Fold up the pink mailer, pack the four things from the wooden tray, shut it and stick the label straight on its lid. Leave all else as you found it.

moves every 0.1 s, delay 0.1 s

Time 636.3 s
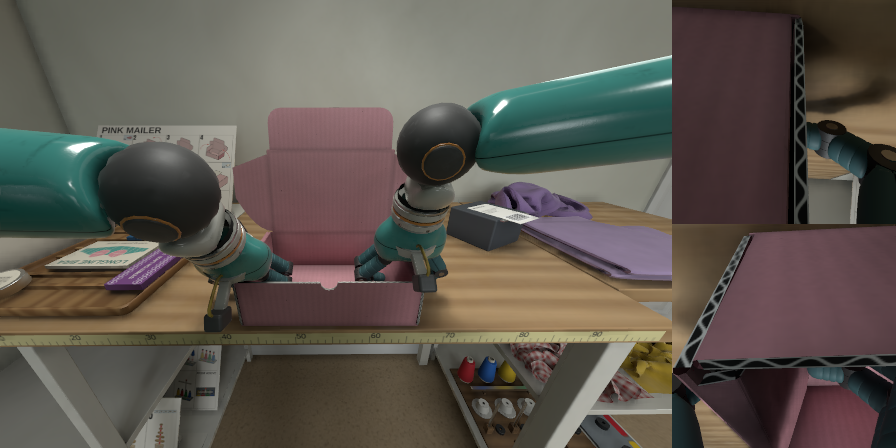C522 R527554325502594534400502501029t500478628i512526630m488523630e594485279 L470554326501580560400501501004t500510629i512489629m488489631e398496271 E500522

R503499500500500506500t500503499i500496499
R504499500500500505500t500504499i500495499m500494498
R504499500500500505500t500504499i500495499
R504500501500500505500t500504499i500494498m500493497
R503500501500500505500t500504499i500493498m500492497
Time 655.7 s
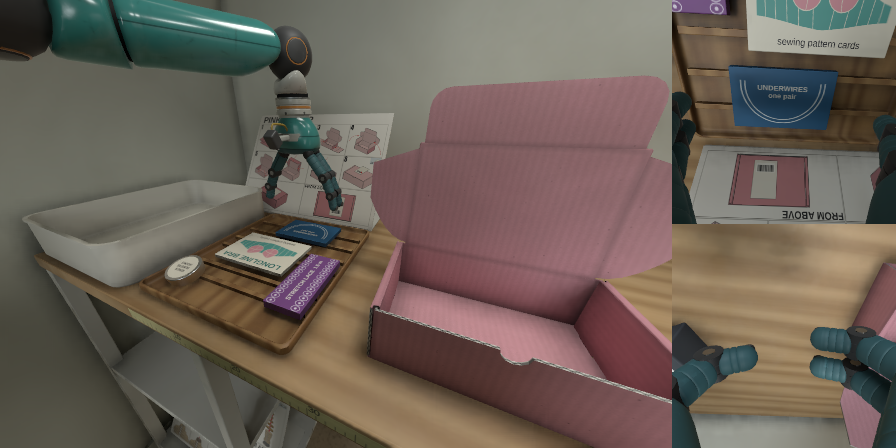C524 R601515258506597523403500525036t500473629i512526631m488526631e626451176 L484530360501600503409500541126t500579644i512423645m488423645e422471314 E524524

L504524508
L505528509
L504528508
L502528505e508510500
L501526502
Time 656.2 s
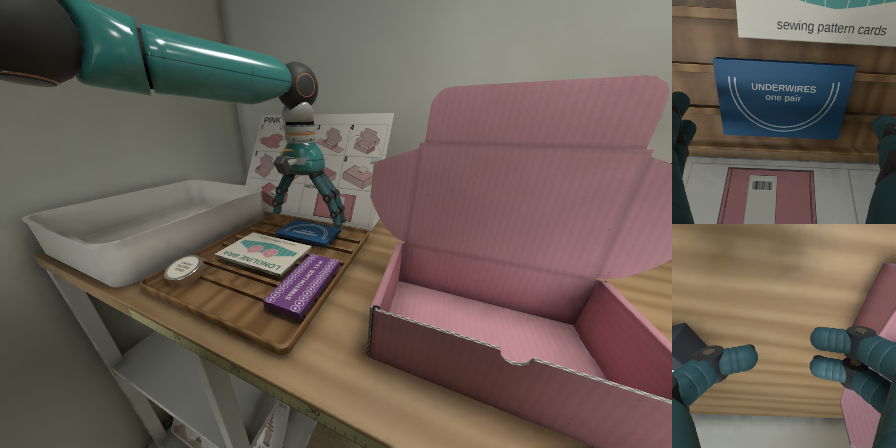C524 R601515257506597523403500525036t500473629i512526631m488526631e626451176 L486543364501600503409500541126t500579644i512422645m488423644e428478314 E524524

L500518501
L500511500
L500504500
hold
hold
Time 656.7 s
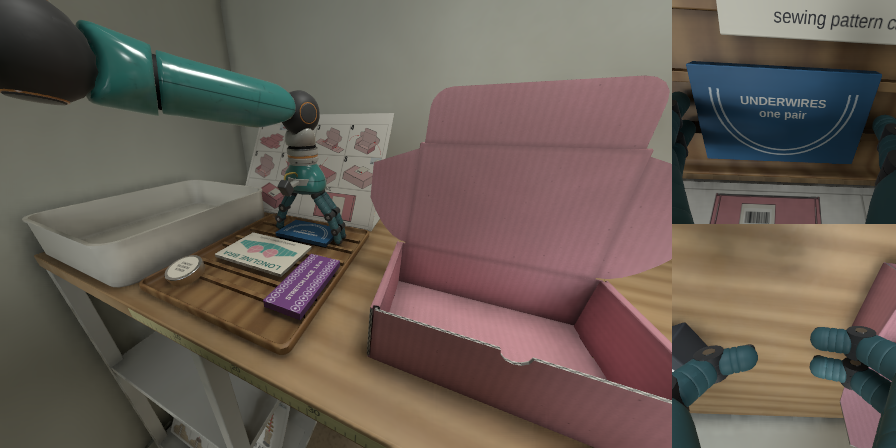C524 R601515257506597523403500525036t500473629i512526631m488526631e626451176 L486550364502600503409500541126t500579644i512422645m488422644e429480314 E524524

L500500500t500492502i500507502m500504503
L500499500t500486502i500514502m500510503
L500498500i500512501m500511502
L500498500t500492500i500512500m500511501
L500496500t500504501i500499501m500513501
L500492500t500498502i500504502m500502501
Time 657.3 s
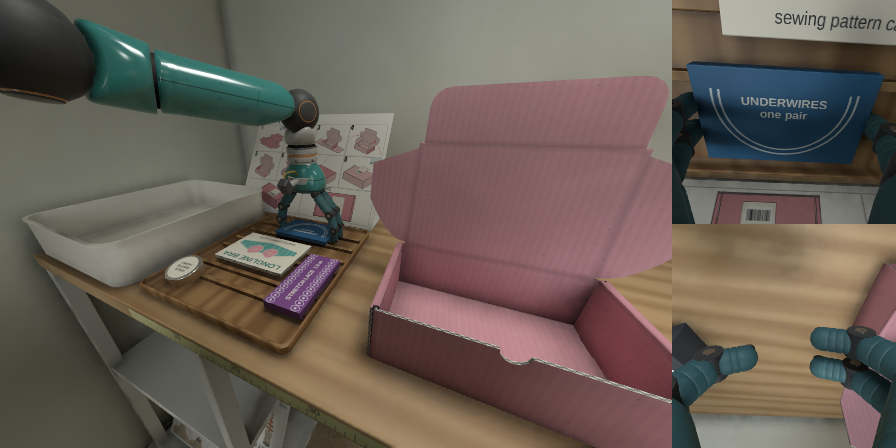C524 R601515257506597523403500525036t500473629i512526631m488526631e626451176 L486549364502600503409500541121t500570644i512432645m488432646e429480314 E524524

L500484500t500490504i500507503m500502502
L500478500t500481504i500513502m500505502
L500473500m500509502
L500472500t500485503i500514503m500510503
L500481500i500514503
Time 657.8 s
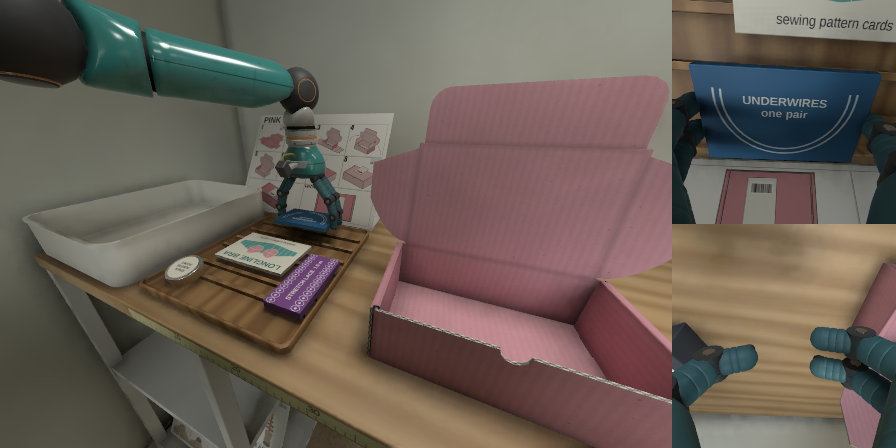C524 R601515257506597523403500525036t500473629i512526631m488526631e626451176 L486538364502600504409500541119t500568646i512432646m488432647e427474315 E524524

Lt500487503
hold
hold
L501484492
L502469481
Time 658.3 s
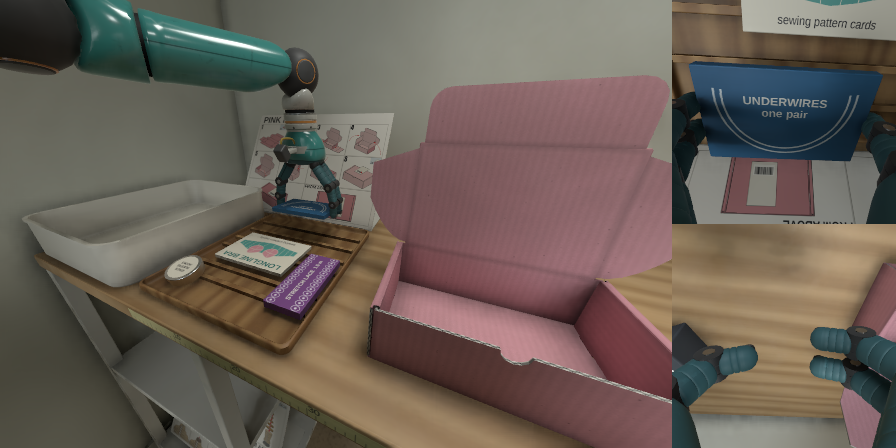C524 R601515257506597523403500525036t500473629i512526631m488526631e626451176 L486535364501600503409500541119t500569646i512433646m488432647e427473315 E524524

L502474466
L502489454e478491495
L502497450e479494495
L502498449e483496495
L502500448e487499496
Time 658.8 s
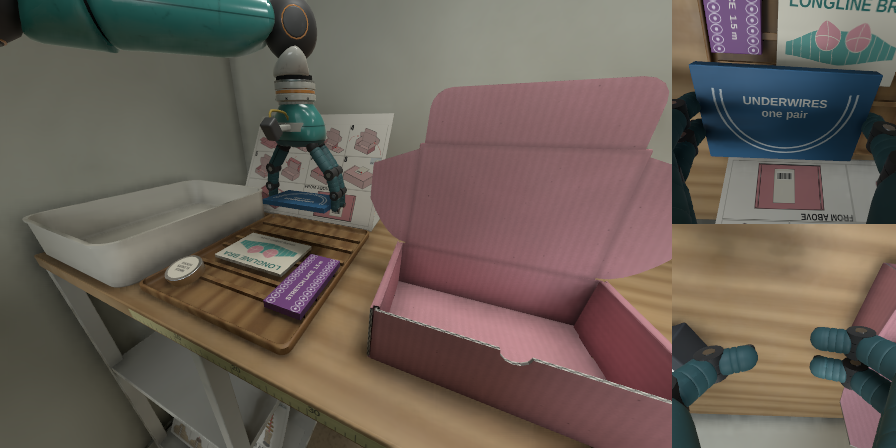C524 R601515257506597523403500525036t500473629i512526631m488526631e626452176 L487525345501600505409499541119t500569646i512433647m488432647e418468313 E524524

L504498450e492498497
L510500451
L519499455
L531500463498501500500
L540501472
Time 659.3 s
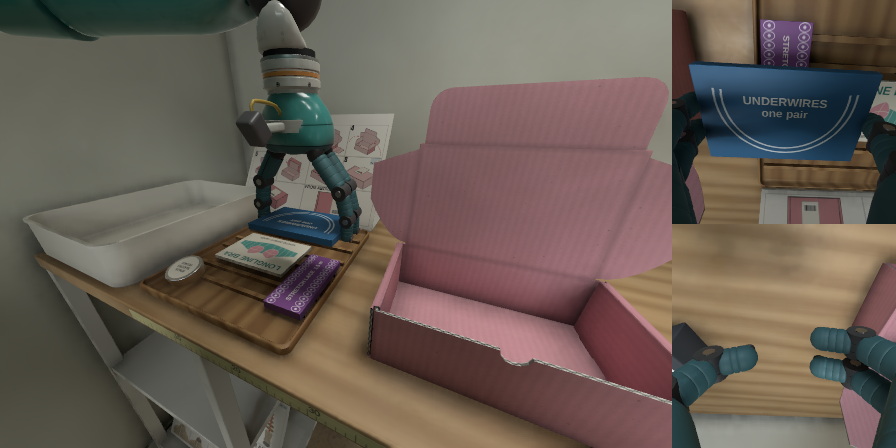C524 R601515257506597523403500525036t500473629i512526631m488526631e626452176 L493525316501600504409500541119t500569646i512433647m488432647e420469314 E524524

L545501477
L547501481i500515503m500508502
L548501482
L547501482
L547501482e549500496
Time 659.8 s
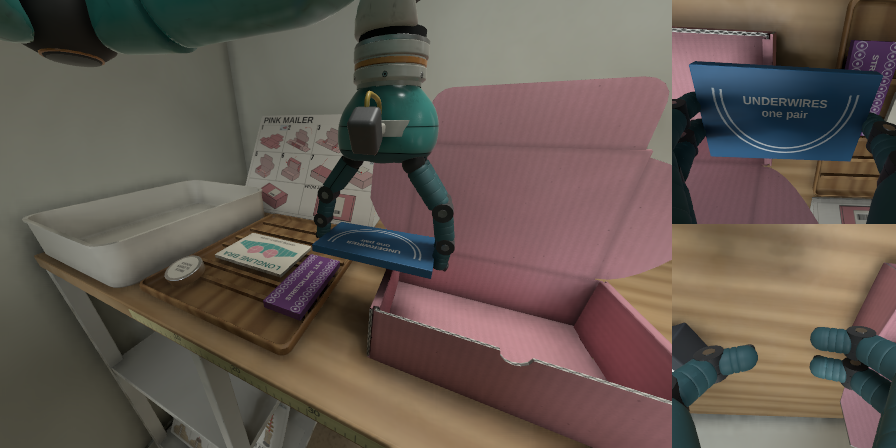C524 R601515257506597523403500525036t500473629i512526631m488526631e626452176 L518526304501600503409500542119t500569646i512433647m488432647e447472315 E524524

L547502482e549499493
L548501482
L544501483
L527501489
hold
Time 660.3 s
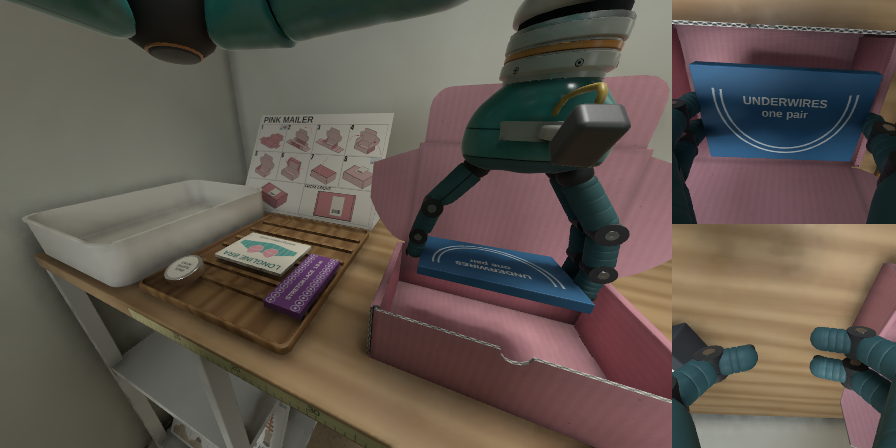C524 R601515257506597523403500525036t500473629i512526631m488526631e626451176 L541526295501600503409500542119t500569646i512433647m488432647e468472311 E524524

hold
L499499501
L500502500
L501514500
L500528499
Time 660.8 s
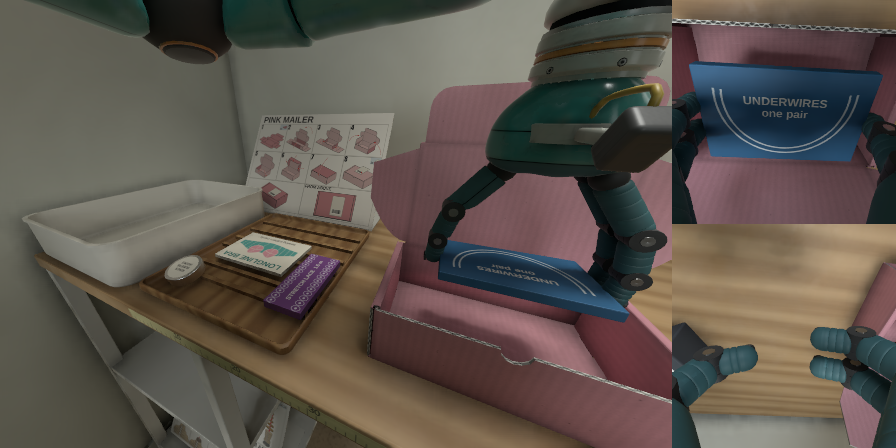C524 R601515257506597523403500525036t500473629i512526631m488526631e626451176 L543527294502600503409500542119t500569646i512433647m488432647e470473310 E524524

L500534499
L500534500
L500533500
L499532500
L500524500t500488502i500516503
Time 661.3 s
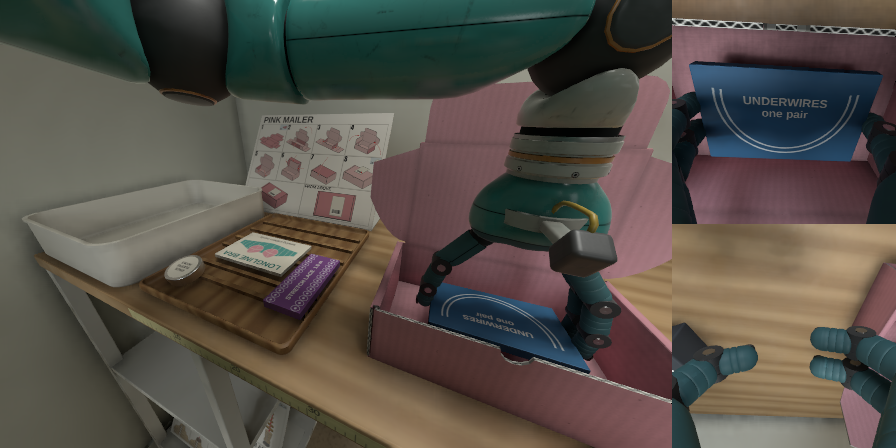C524 R601515257506597523403500525036t500473629i512526631m488526631e626451176 L543544294501600503409500542119t500569646i512433647m488432647e469482309 E524524

L500514500
L500506500
hold
hold
hold
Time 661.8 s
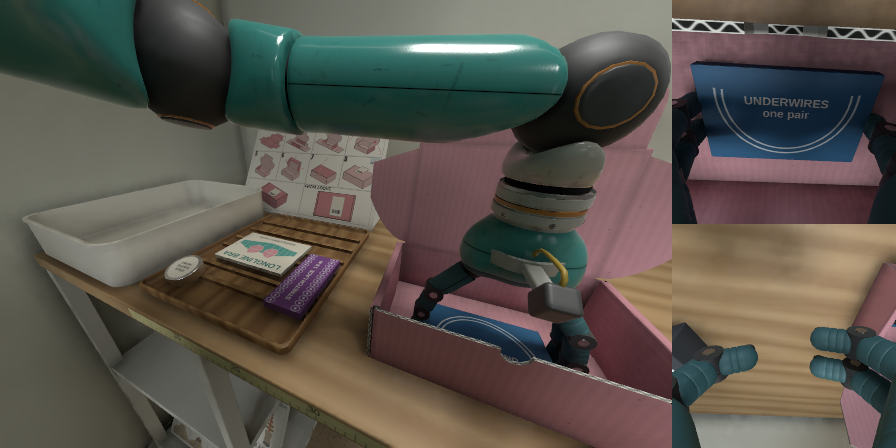C524 R601515257506597523403500525036t500473629i512526631m488526631e626451176 L543551294501600503409500542119t500569646i512434647m488433647e469486308 E524524

hold
hold
L500499499
hold
L500499500
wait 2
L500499500t500490502i500511502m500505501
L500498500t500497501i500504501m500502500
Lt500501500i500499500m500499500
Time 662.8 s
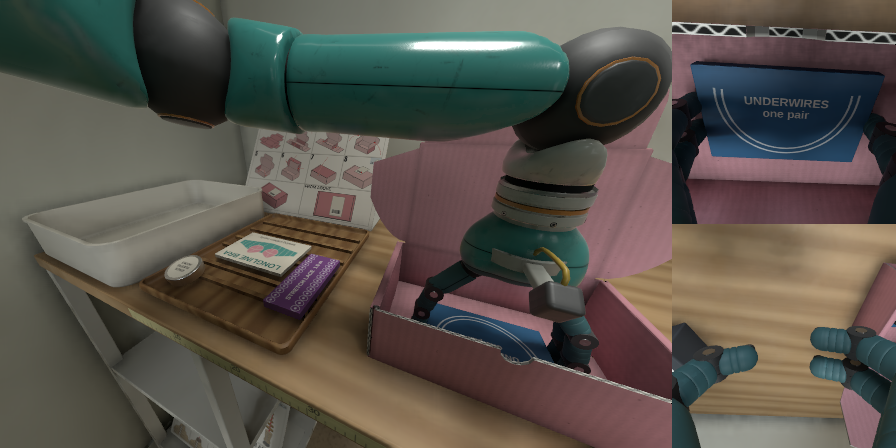C524 R601515257506597523403500525036t500473629i512526631m488526631e626451176 L543550294501600503409500542119t500570645i512434647m488433647e469485308 E524524

Lt500502500i500498500m500498500
Lt500502500i500497500m500497500
L500498500t500503500i500496500m500496500
L500493500t500509497i500489497m500490496
L500486500m500492497e500489503
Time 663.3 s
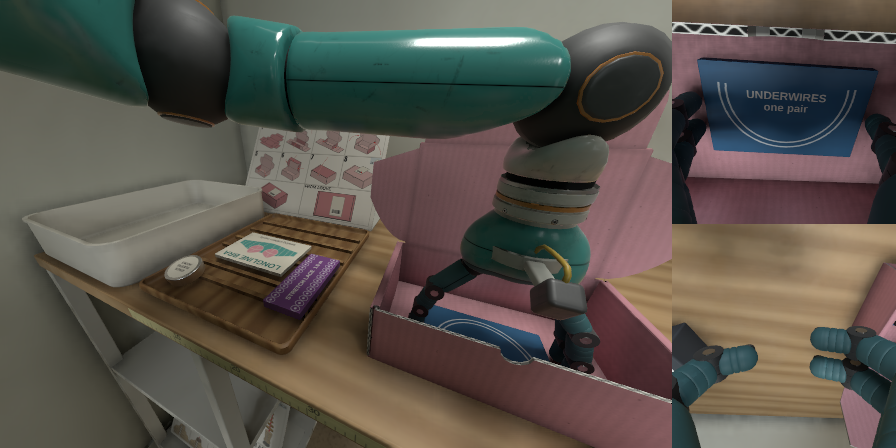C524 R601515257506597523403500525036t500473629i512526631m488526631e626451176 L543550294501600503409500542126t500574645i512429646m488429647e469485308 E524524

L500470499m500494497
L498454499500501500500t500501499
L489451503500508500500
L478459508500516500500
L465477515500525500500
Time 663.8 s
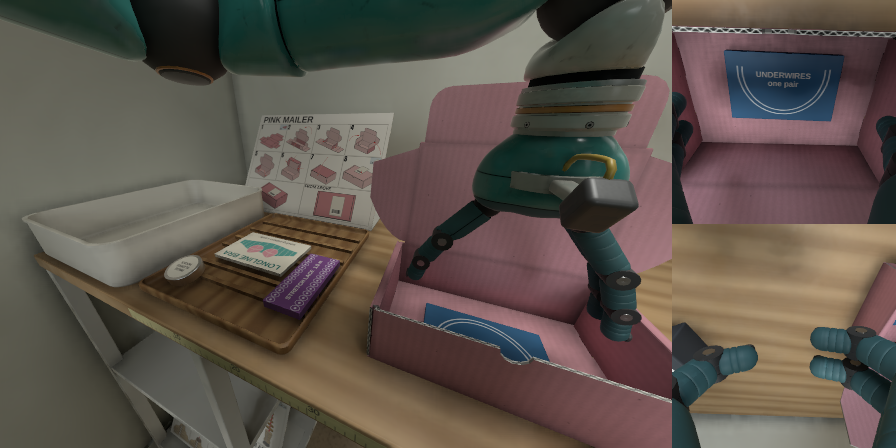C524 R601515257506597524403500525036t500473629i512526631m488526631e626451176 L541532294502600503411500546126t500581642i512420644m488421643e467475311 E524524

L456493521500533500500
L451502524500537501500
L451504524500538501500
L452505524500538500500e447495501
L452505524500538500500
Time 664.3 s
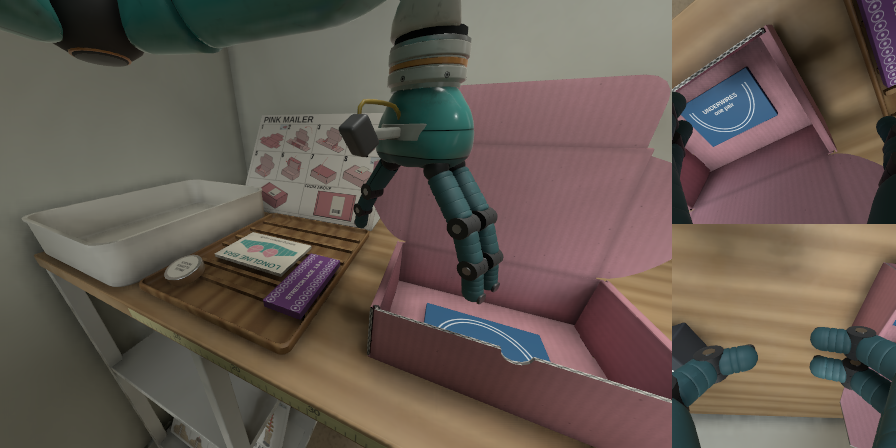C524 R601515257506597523403500525036t500473629i512526631m488526631e626451176 L516527307504600502459500591126t500581642i512420644m488420643e436471316 E524524

L451505524500538501500
L451505524500537501500
L451505524500537500500
L455504523500535500500
L472502514500523500500
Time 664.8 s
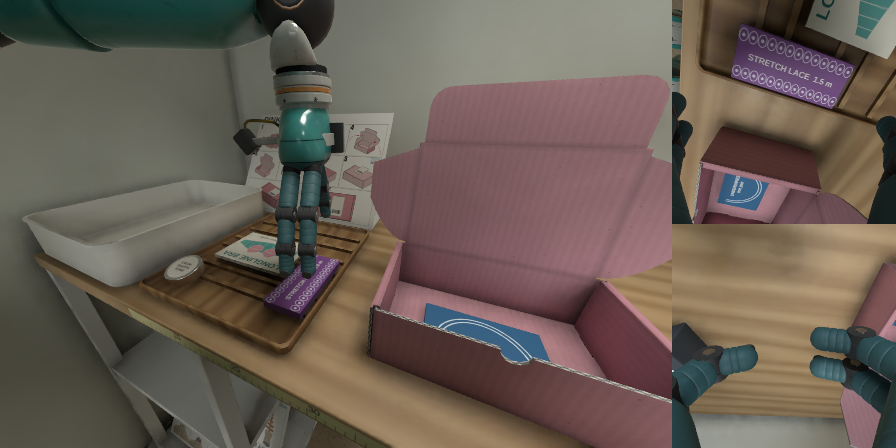C524 R601515257506597523403500525036t500473629i512526631m488526631e626451176 L492529319504600499521500598126t500581642i512420644m488420643e415469312 E524524

hold
hold
hold
hold
hold
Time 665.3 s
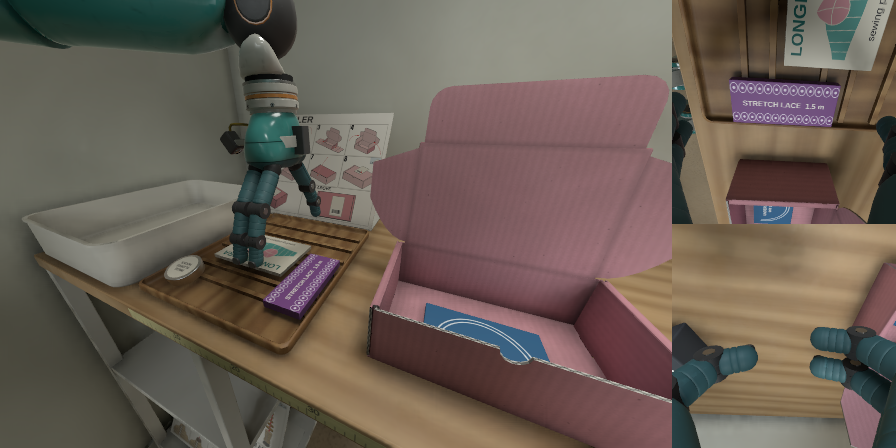C524 R601515257506597523403500525036t500473629i512526631m488526631e626451176 L485530322503600498540500592126t500581642i512420644m488420643e409468310 E524524

L505512499
L510523497
L512528495
L511527496
L507528497
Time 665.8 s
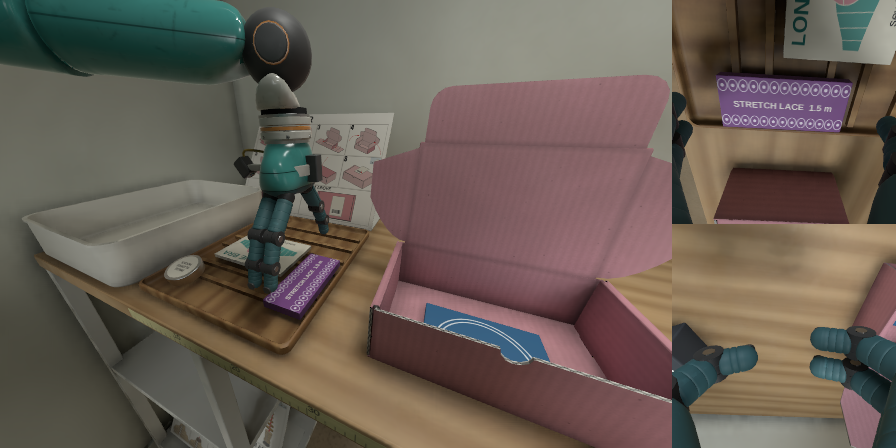C524 R601515258506597523403500525036t500473629i512526631m488526631e626451176 L489541321503600498540500592126t500581642i512420644m488420643e413474311 E524524

L504527499e506511500
L502521499
L500512500
L500506499500501500500
hold
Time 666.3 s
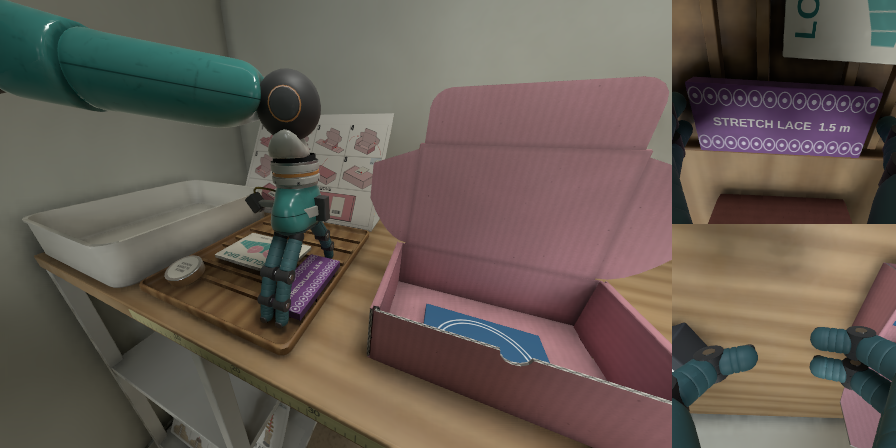C524 R601515257506597523403500525036t500473629i512526631m488526631e626452176 L490550320503600498541500591126t500581642i512420644m488420643e415479311 E524524

hold
hold
L500499500t500491504i500510503m500507503
L500497500t500487504i500514503m500511503
L500497500i500511502m500510503
L499497500i500511500m500511501
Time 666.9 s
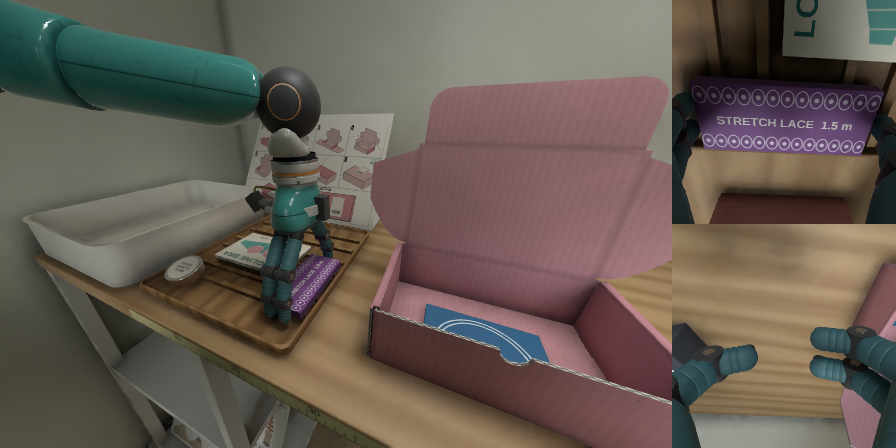C524 R601515257506597523403500525036t500473629i512526631m488526631e626452176 L490550320503600499541500591126t500573644i512430646m488429646e415478311 E524524

L500495501t500505499i500504502m500503501
L500492501t500499502i500507503m500506502
L500485500t500490504i500509503m500507503
L500478500t500486505m500507503
L500472500t500483506i500512502m500511502
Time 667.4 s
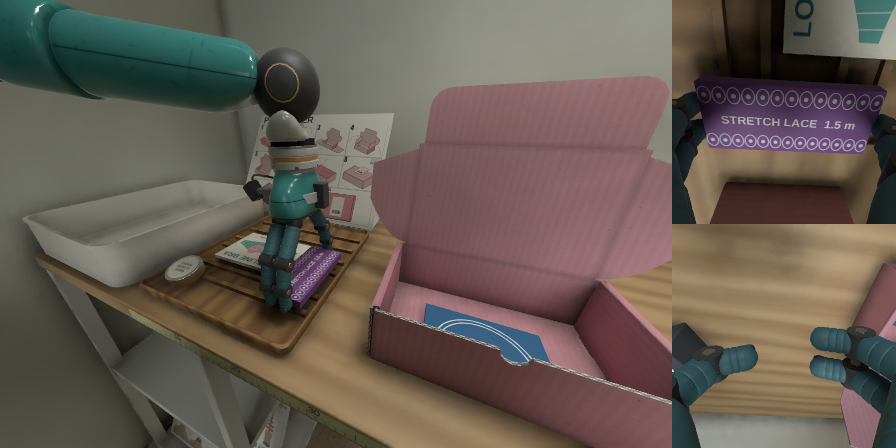C524 R601515257506597523403500525036t500473629i512526631m488526631e626452176 L490544320503600498541500591126t500576645i512433647m488432647e415476311 E524524

L500472500i500513502
L500482500m500512501
hold
hold
hold
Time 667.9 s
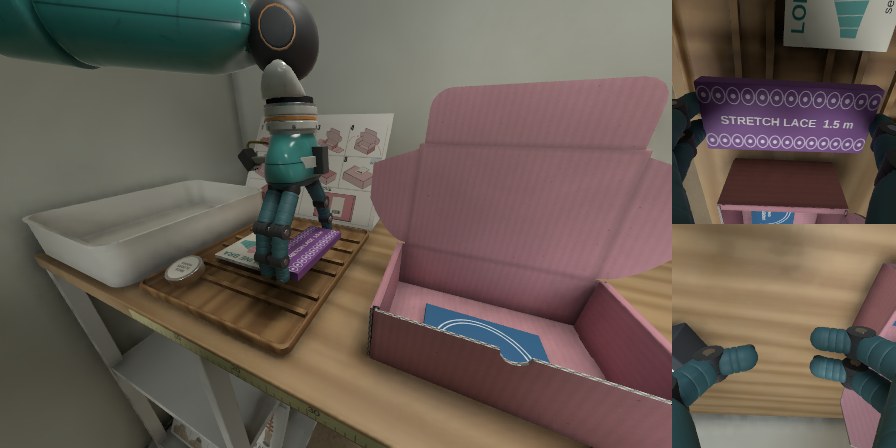C524 R601515257506597523403500525036t500473629i512526631m488526631e626452176 L490535320503600498541500591125t500575645i512433646m488433646e414471312 E524524

L509484496500493500500
L519470491500484500500
L531476485500474500500
L540491480500467500500
L544498478500463501500e545502508
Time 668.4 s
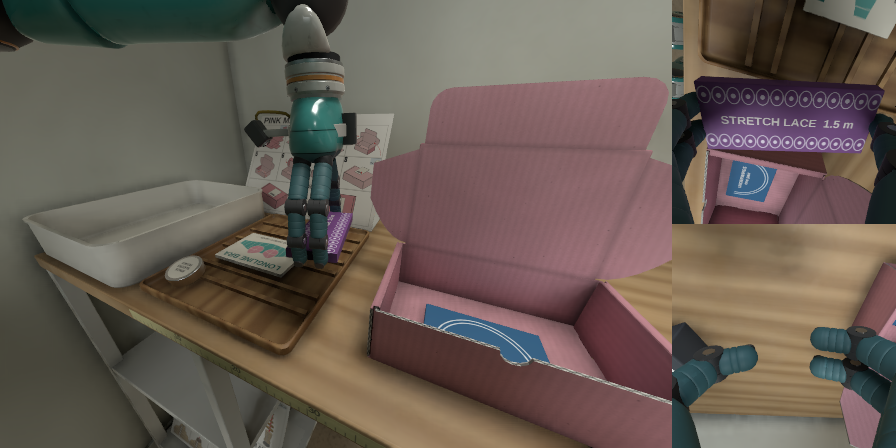C524 R601515257506597523403500525036t500473629i512526631m488526631e626452176 L500527315504600499513500599125t500575645i512433646m488433646e421469314 E524524

L545499478500462500500e547501506
L545500478500462500500
L544500478500462500500
L545499478500462500500
L544500477500462500500
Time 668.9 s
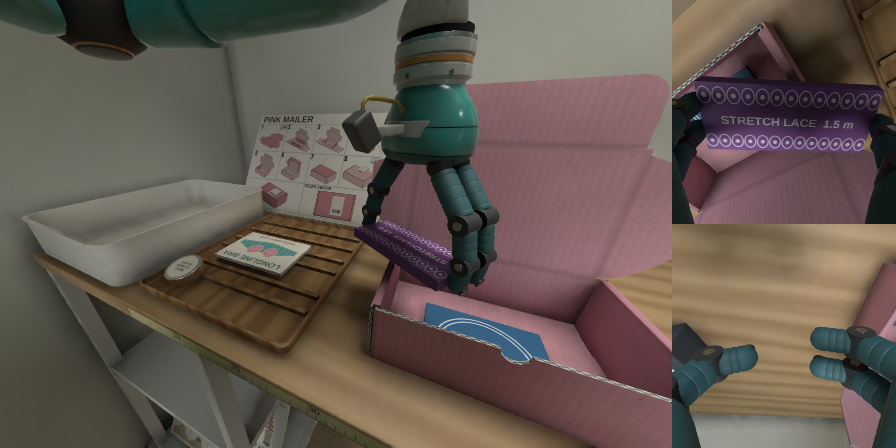C524 R601515257506597523403500525036t500473629i512526631m488526631e626451176 L527526302502600502439500580125t500575645i512434646m488433646e452471315 E524524

L544500478500462499500
L541500479500464499500
L526500487500477500500
hold
hold
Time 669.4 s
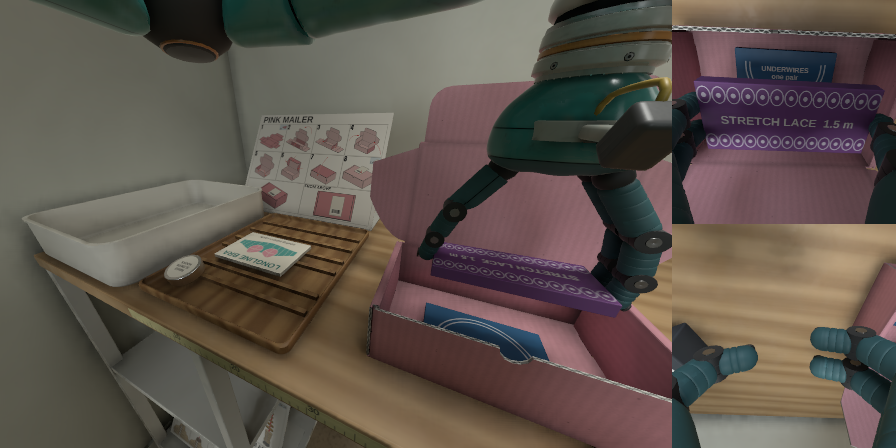C524 R601515258506597523403500525036t500473629i512526631m488526631e626451176 L543526293501600503409499542125t500575645i512433646m488433646e469472310 E524524

hold
L501513501
L502526502
L501532501t500486504
L500531500e499514498
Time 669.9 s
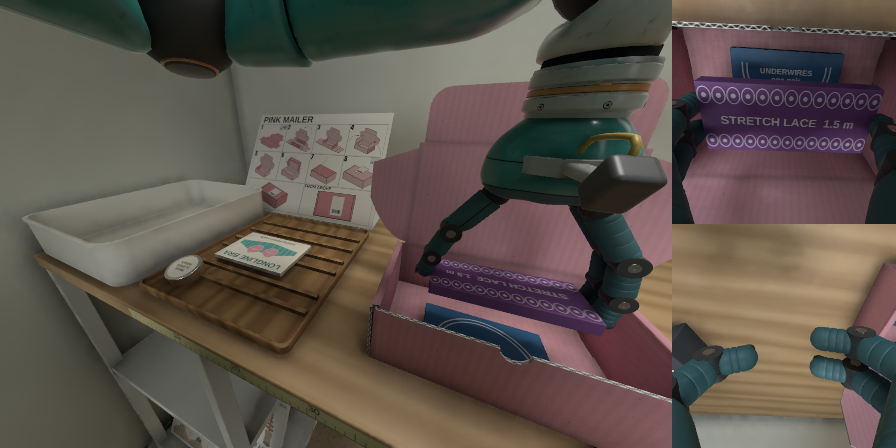C524 R601515257506597523403500525036t500473629i512526631m488526631e626451176 L543533294501600503409500542125t500575645i512433646m488433646e470475310 E524524

L499531499e499513497
L499529500
L500522500
L500514500
L500506500
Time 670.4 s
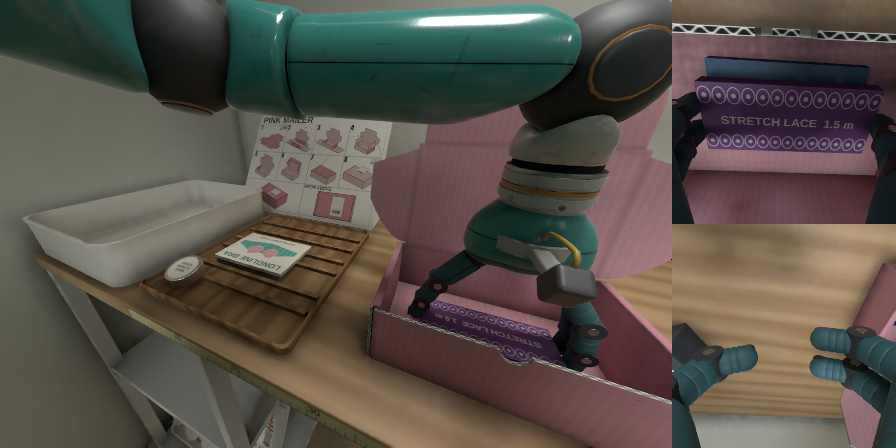C524 R601515257506597523403500525036t500473629i512526631m488526631e626452176 L543548294501600503409500542125t500575645i512434646m488433646e469483308 E524524

hold
hold
hold
L500499500t500493503i500506501m500505501
L500498500t500499500i500500501m500500501
Lt500501500i500499500m500499500
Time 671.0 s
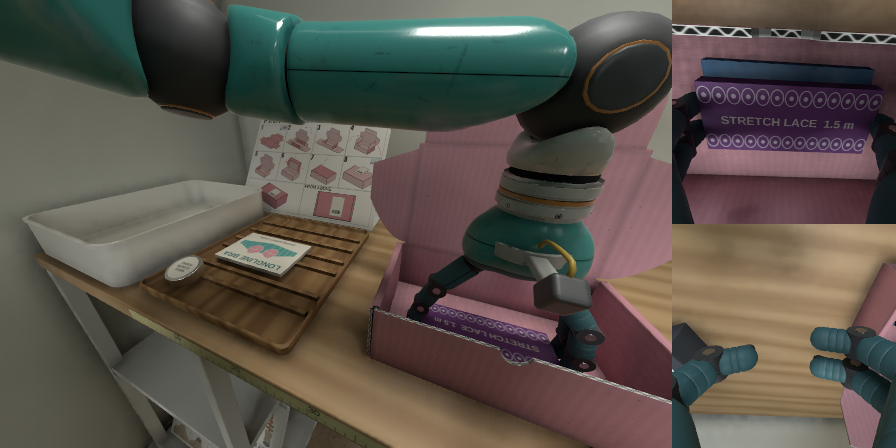C524 R601515257506597523403500525036t500473629i512526631m488526631e626452176 L543549294501600503409500542126t500576645i512433646m488433646e469484308 E524524

Lt500502499i500498500m500498500
L500499500t500503498i500497500m500497500
L500498500t500507496i500489497m500489497
L500494500t500514490i500482492m500482492
L500486500t500513491i500483491m500483491
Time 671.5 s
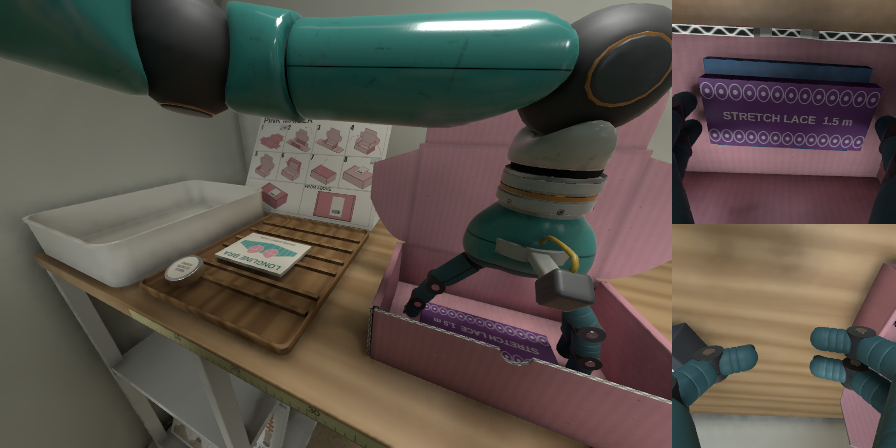C524 R601515257506597523403500525036t500473629i512526631m488526631e626452176 L543547294501600503409500542126t500585640i512421643m488421643e469483308 E524524

L500469499t500507495i500489493
L497455499
L486454505
L474464512
L463481520
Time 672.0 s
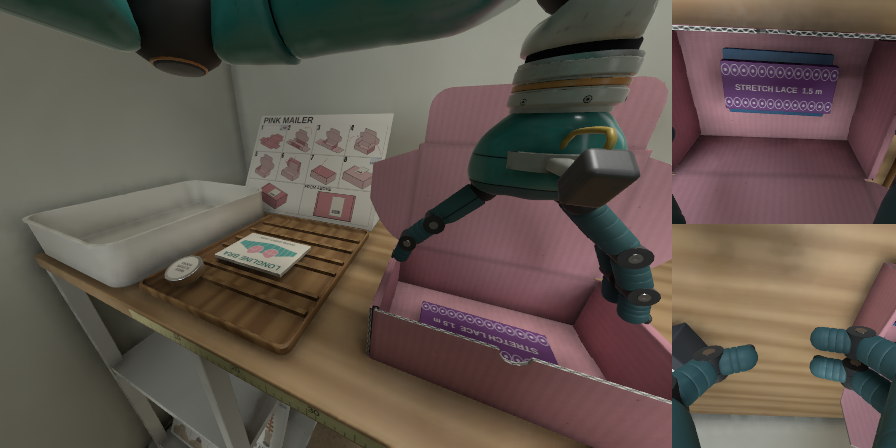C524 R601515257506597523403500525036t500473629i512526631m488526631e626452176 L537527296502600503409500542126t500592635i512410637m488410637e463473312 E524524

L456496525
L453504527e450497509
L452504528
L452504527
L453504527500499500500
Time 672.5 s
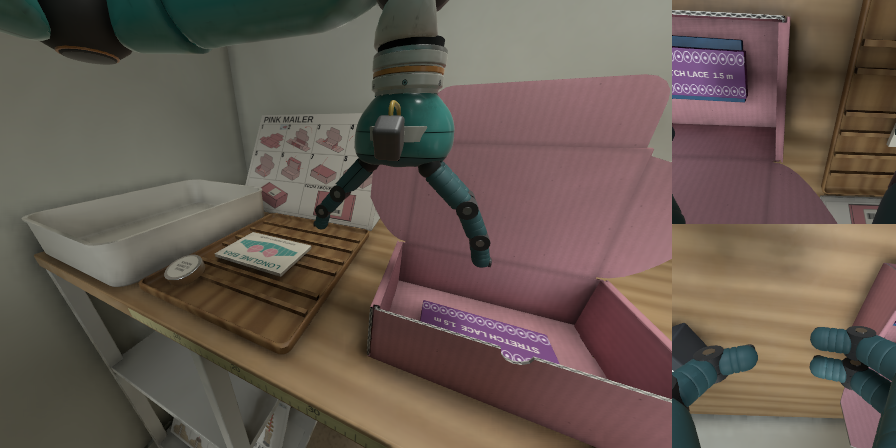C524 R601515257506597523403500525036t500473629i512526631m488526631e626451176 L515527309502600503409500542126t500592635i512410637m488410637e442471316 E524524

L453505527
L453504527
L453504527
L453505527
L453504527
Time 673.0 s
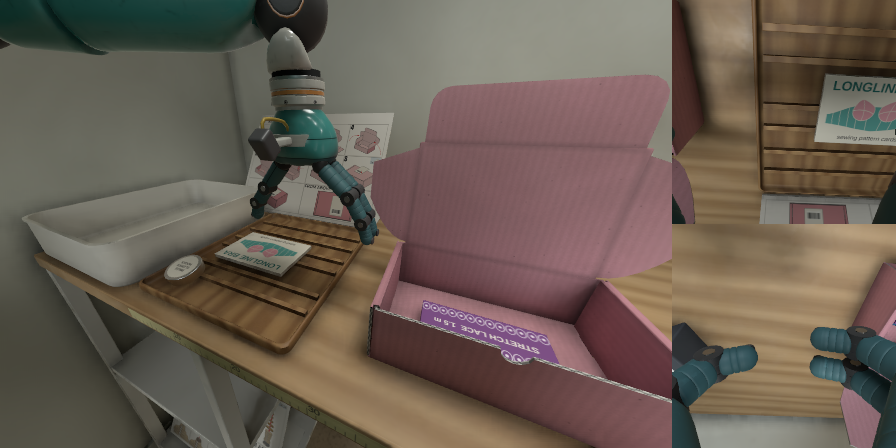C524 R601515257506597523403500525036t500473629i512526631m488526631e626451176 L486530326502600503409501541126t500592635i512410637m488410637e412469311 E524524

L453504527e465490485
L453504527e469489484
L456504525
L473502515
L491502505
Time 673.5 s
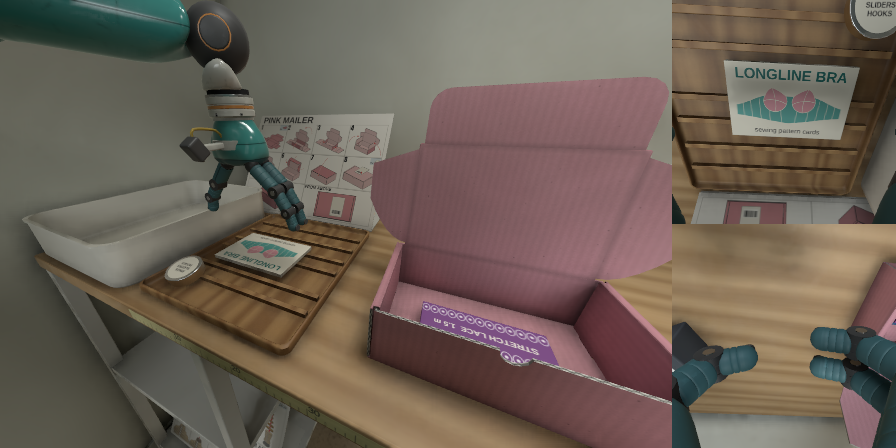C524 R601515257506597523403500525036t500473629i512526631m488526631e626452176 L464532338502600503409501541126t500592635i512410637m488410637e397466304 E524524

hold
hold
hold
hold
L503512504
L505523509
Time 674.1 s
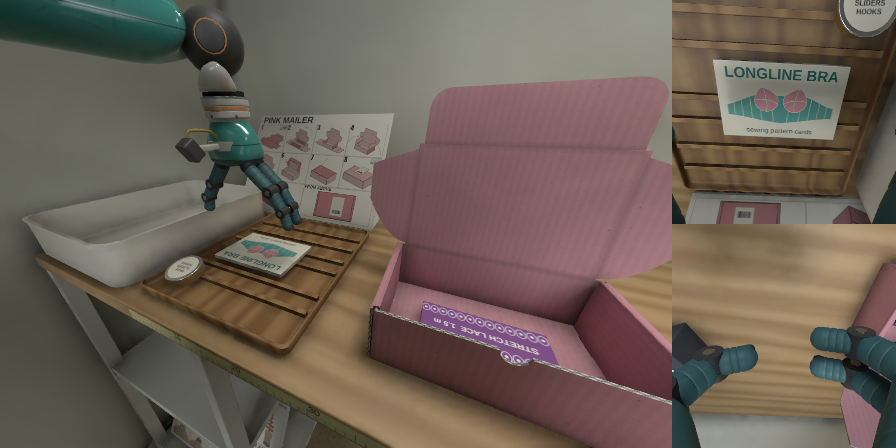C524 R601515257506597523403500525036t500473629i512526631m488526631e626452176 L464532339502600503409500541126t500592635i512410637m488410637e397467304 E524524

L506528510
L506527510
L503528506
L501528503
L501521501
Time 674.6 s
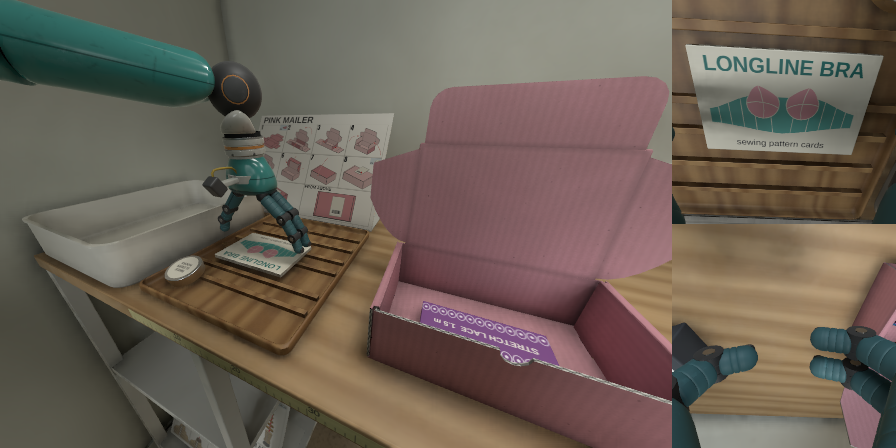C524 R601515257506597523403500525036t500473629i512526631m488526631e626452176 L467547343501600503409500541126t500592635i512410637m488410637e402475306 E524524

L501512500
L500505500
hold
hold
hold
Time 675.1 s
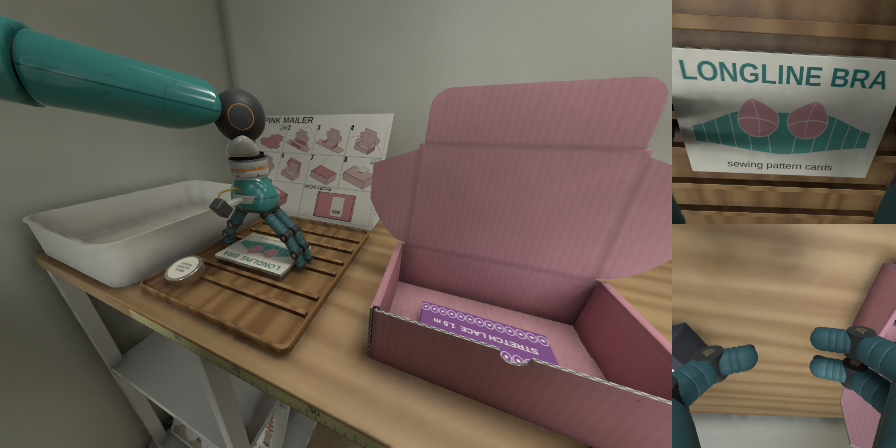C524 R601515257506597523403500525036t500473629i512526631m488526631e626452176 L467552343501600503409500541126t500592635i512410637m488410637e402477306 E524524

Lt500499501
L500499500t500491506i500509506m500509506
L500497500t500487509i500512508m500513508
L500496500t500486509i500512508m500513508
L500497500t500486507i500512506m500512506
L501497500t500497501i500501500m500501500
L501494500t500493503i500504501m500504501
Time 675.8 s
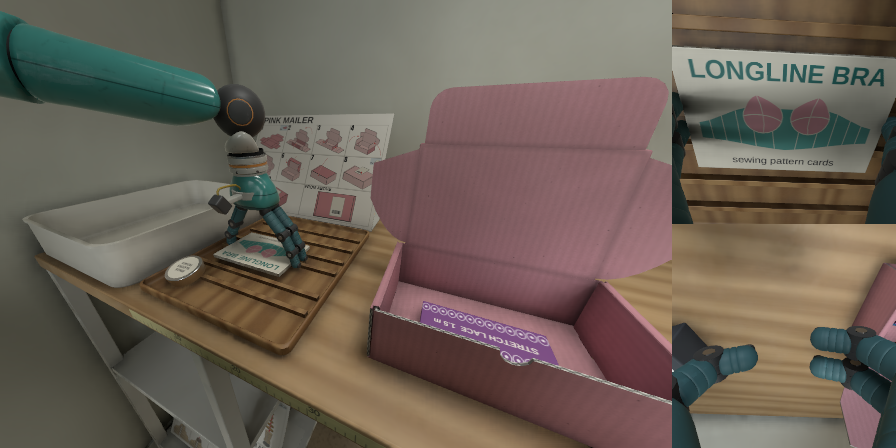C524 R601515257506597523403500525036t500473629i512526631m488526631e626452176 L467551343501600503409500541126t500583641i512420644m488420644e402476306 E524524

L500488500t500487505i500508503m500508503
L500481500t500486506i500511504m500511504
L501475500m500511505
L500470500i500512505m500512505e498483500
L500475500i500511504m500511504
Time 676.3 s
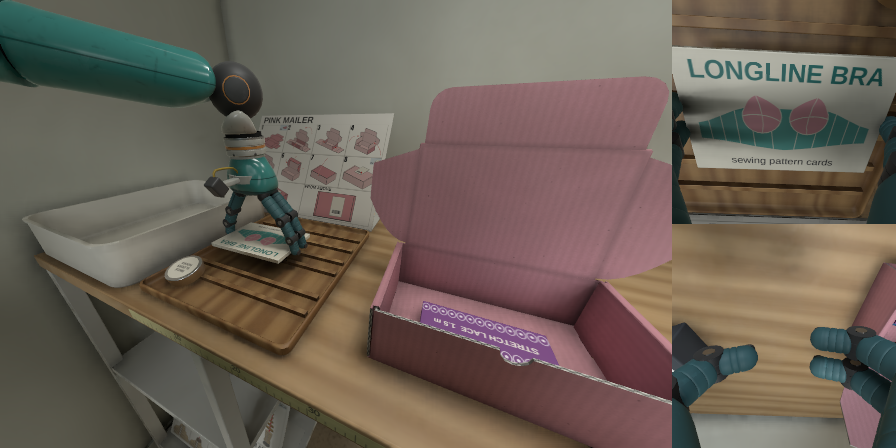C524 R601515257506597523403500525036t500473629i512526631m488526631e626452176 L467541343502600503409500541126t500582641i512420643m488420643e401470306 E524524

L500488500
hold
hold
hold
L506484494
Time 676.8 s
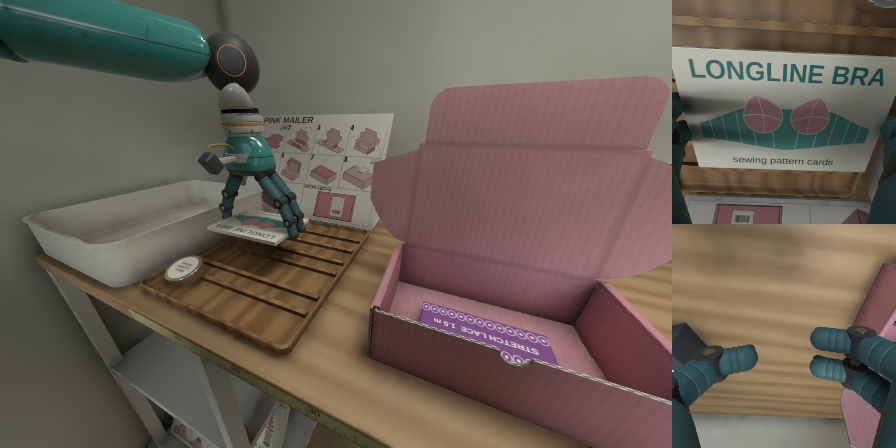C524 R601515257506597523403500525036t500473629i512526631m488526631e626452176 L467536343502600503409500541126t500583641i512421643m488421643e401469306 E524524

L513470485
L523474475
L530489467
L534497463
L535498463
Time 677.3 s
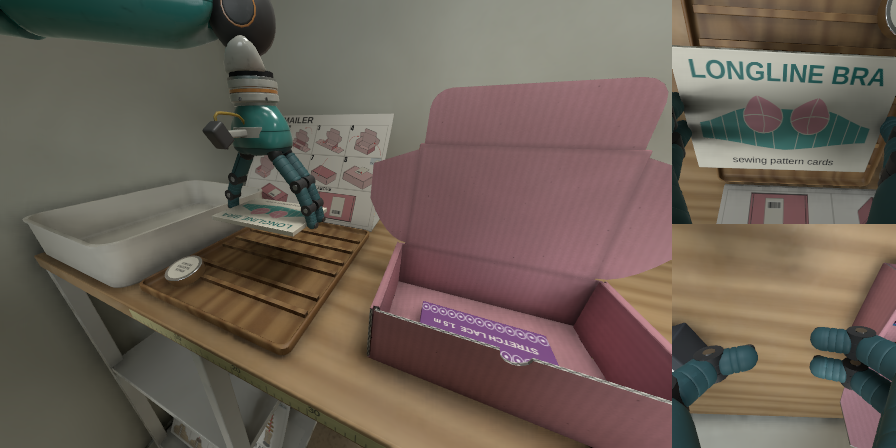C524 R601515257506597523403500525036t500473629i512526631m488526631e626452176 L478527331501600503409500541126t500583641i512421643m488421643e404466308 E524524

L535498463e527503511
L536499464e531503511
L538499468e536505511
L541499472e541506510
L544501475e546507508
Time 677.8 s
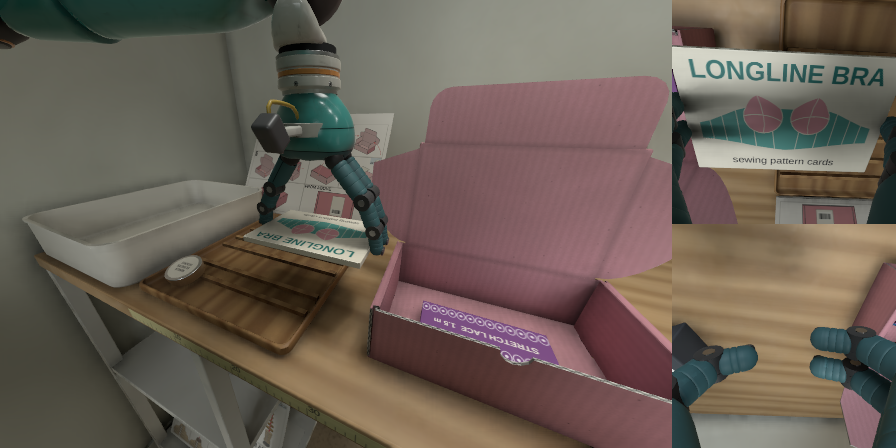C524 R601515257506597523403500525036t500473629i512526631m488526631e626451176 L498526312501600503409500541126t500583641i512421643m488421643e420468314 E524524

L546501479e548506505
L546501482e549505502
L547502482e549504499
L548501482500501499500
L548501483
